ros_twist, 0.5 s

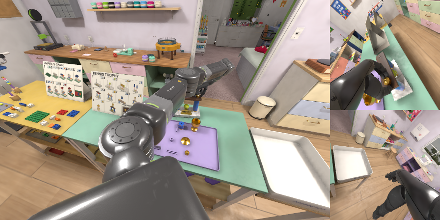R 457 -210 381, 0 0 -100, 100 0 0, 96, tips 15 -12 123, 21 106 124, 4 106 125, -13 107 122, -28 104 102. L 489 560 166, 0 0 -100, 87 -50 0, 28, tips 15 -26 124, 23 -69 125, 6 -69 125, -9 -40 66, -22 -39 60. Base. Head 66 42. Camera 35 77 611, 29 67 -68, 91 -41 -2

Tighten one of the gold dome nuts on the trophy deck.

right_twist: {linear: {x: 0.000, y: 0.000, z: 0.000}, angular: {x: 0.00, y: 0.00, z: 0.00}}
right_gripper: {position: 0.096}
right_thumb: {thumb_x: 0.000, thumb_y: 0.000, thumb_z: 0.000}
right_index: {index_x: 0.000, index_y: 0.000, index_z: 0.000}
right_middle: {middle_x: 0.000, middle_y: 0.000, middle_z: 0.000}
right_ring: {ring_x: 0.000, ring_y: 0.000, ring_z: 0.000}
right_little: {little_x: 0.000, little_y: 0.000, little_z: 0.000}
left_twist: {linear: {x: -0.001, y: 0.000, z: 0.000}, angular: {x: 0.01, y: 0.00, z: -0.37}}
left_gripper: {position: 0.017}
left_thumb: {thumb_x: 0.000, thumb_y: -0.012, thumb_z: 0.000}
left_index: {index_x: 0.000, index_y: 0.009, index_z: 0.000}
left_middle: {middle_x: 0.001, middle_y: 0.013, middle_z: 0.000}
left_ring: {ring_x: 0.000, ring_y: 0.000, ring_z: 0.000}
left_little: {little_x: 0.000, little_y: 0.000, little_z: 0.000}
cmd_vel: {linear: {x: 0.000, y: 0.000}, angular: {z: 0.000}}
head: {pan: 0.00, tilt: 0.00}
